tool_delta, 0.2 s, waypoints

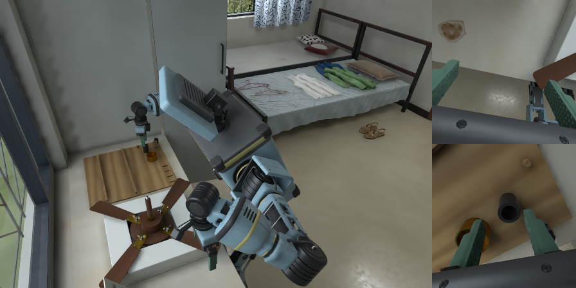R -407 1004 1446, 1 100 -1, -4 1 100, 50. L -32 783 567, 0 100 0, -40 0 92, 110. Base. Camera 1089, 0 58 82, 100 0 0

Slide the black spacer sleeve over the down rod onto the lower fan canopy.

R501504502499500500500 L500500501500501500500 B500500500
